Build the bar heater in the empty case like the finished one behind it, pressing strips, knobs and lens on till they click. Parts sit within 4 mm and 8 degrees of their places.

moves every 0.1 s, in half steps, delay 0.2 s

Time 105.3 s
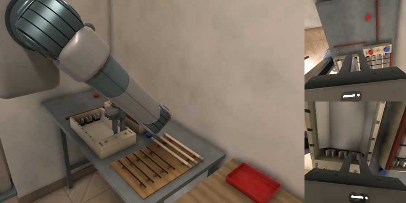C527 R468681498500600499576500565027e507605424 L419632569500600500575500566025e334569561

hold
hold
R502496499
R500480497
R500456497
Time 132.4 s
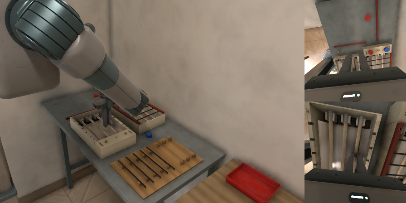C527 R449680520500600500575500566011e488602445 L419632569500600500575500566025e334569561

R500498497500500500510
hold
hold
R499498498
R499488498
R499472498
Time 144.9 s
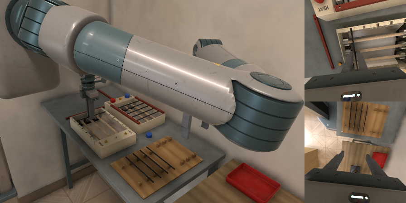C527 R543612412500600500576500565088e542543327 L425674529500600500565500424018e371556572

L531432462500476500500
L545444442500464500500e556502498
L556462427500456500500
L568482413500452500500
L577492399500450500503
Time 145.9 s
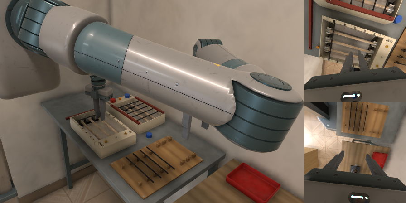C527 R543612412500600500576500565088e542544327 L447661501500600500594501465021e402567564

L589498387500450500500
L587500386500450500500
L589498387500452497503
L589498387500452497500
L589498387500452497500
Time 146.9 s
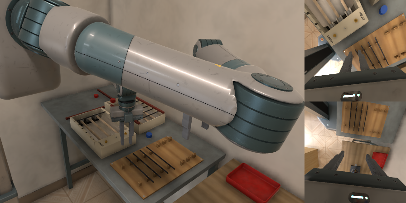C527 R543612412500600500576500565088e542544327 L485662454499600500593501536024e441588524

L549540436500460497500
L534546456500468497500
L521542475500478497500
L507530489
L500514497499494498500
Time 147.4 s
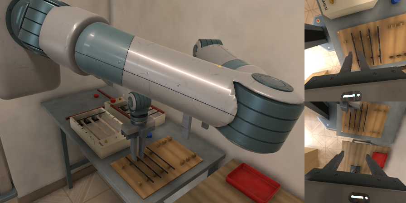C527 R543612412500600500576500565088e542544328 L496669440499600500578500562024e445594508

hold
hold
hold
L497512500
L497526500
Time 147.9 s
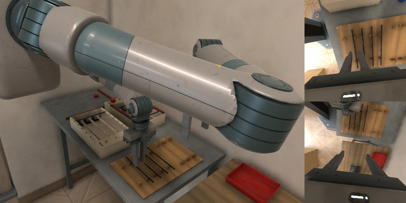C527 R543612412500600500576500565088e542544328 L496672440500600500576500565024e445595507

L497536500500498500500
L497538500
L498534501
L497530500
L497518500
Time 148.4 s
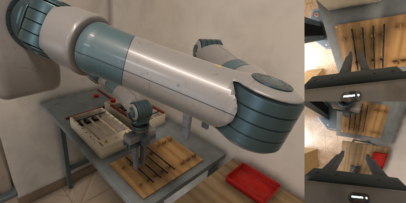C527 R543612412500600500576500565088e542544327 L496679439500600500575500566024e444598505

L497508500
hold
L498498501502500499476
hold
L497498500
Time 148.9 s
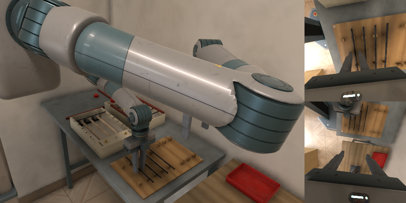C527 R543612412500600500576500565088e542544327 L496681439500600500575500566024e443599504

L497498500
L497494500
L497478500
L497458503500502500500
L491432510500514500500
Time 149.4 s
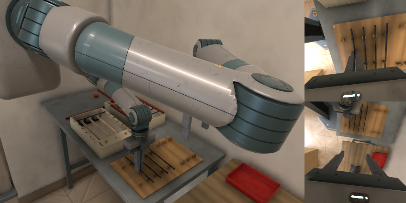C527 R543612412500600500576500565088e542544328 L496680439500600500575499566005e443598504

L480414519498528501500
L468416537498540501500
L455430553500546503500
L444452567501548502500
L436466576501550502500
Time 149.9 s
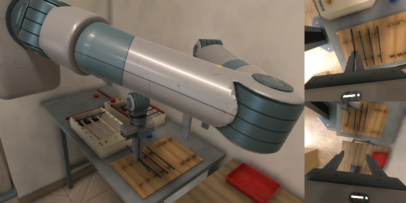C527 R543612412500600500576500565088e542544328 L492665445500600500586500550005e445590515

L428480586501550502500
L420490595501550502500
L415494602500548500500
L414498606500548500500
L414498606501550502500
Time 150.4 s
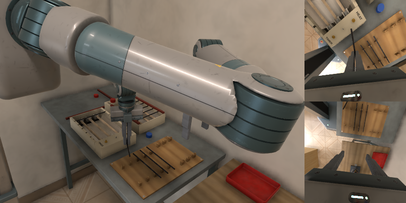C527 R543612412500600500576500565088e542544327 L478661463501600501599499516005e435582535

L414498606501550502500
L412498604501550502500
L414498606501548502500
L412500607501548502500
L412498607501548502500
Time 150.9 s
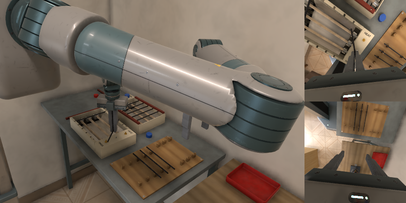C527 R543612412500600500576500565088e542544327 L459661488501600501597499477005e417573555

L414498606500550500500
L414498603500550500500
L420502598500550500500
L425506588501548502500e411444537
L436516579501546502500
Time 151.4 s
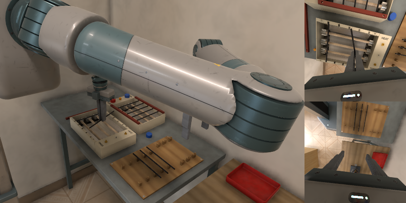C527 R543612412500600500576500565088e542544327 L443661507501600501585499447005e393561568

L444526567503540500500
L460534549503530500500
L475536529502520499500
L489524512500512500500
hold
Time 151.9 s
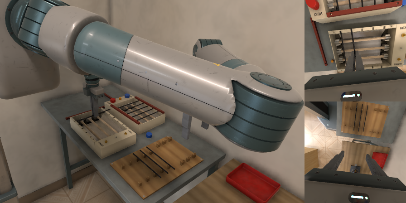C527 R543612412500600500576500565088e542544327 L433667521501600501567500426005e381556572

hold
L497500497
hold
hold
hold
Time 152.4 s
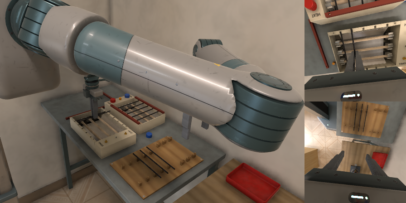C527 R543612412500600500576500565088e542544327 L433668521501600501565500424005e381556572

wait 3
L499498498
hold
hold
L500508500
L500518500
L500520500
L497516500
L496510498
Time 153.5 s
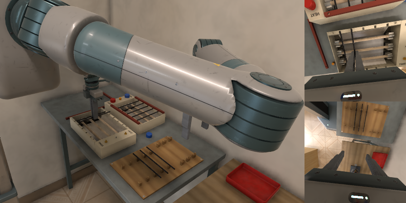C527 R543612412500600500576500565088e542544327 L433671521501600501565500424005e382558571

L493506495
L493504495
L495506497498500501500
L497508500
L500508500
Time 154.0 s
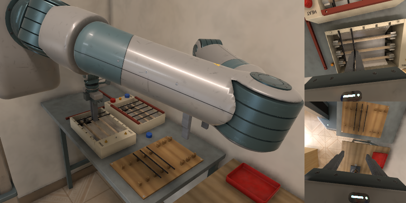C527 R543612412500600500576500565088e542544327 L432672521501600501565500424005e382559571

L500506500
hold
hold
hold
L500500500500500500513
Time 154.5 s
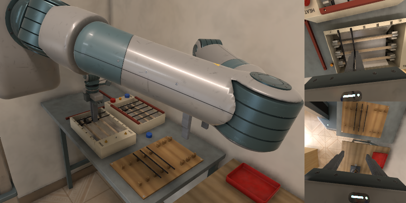C527 R543612412500600500576500565088e542544327 L432674521500600500565500424005e382559571

hold
hold
hold
L497488500
L497470500
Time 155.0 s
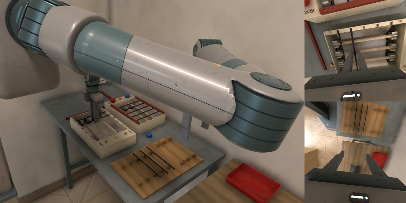C527 R543612412500600500576500565088e542544327 L433674521500600500565500424018e383559571

L505450491500494500500e506472508
L521434475500482500500e522474505
L540438457500470500500e541488500
L552454444500460500500e558512488
L562474433500454500503e574528480
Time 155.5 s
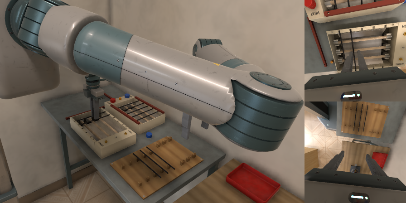C527 R543612412500600500576500565088e542544327 L436664518500600500571500430018e385556571

L571486423500450500500e589540470
L580494415500450500500
L587496407499450498500
L590498405499450498500
L589498403499450498500
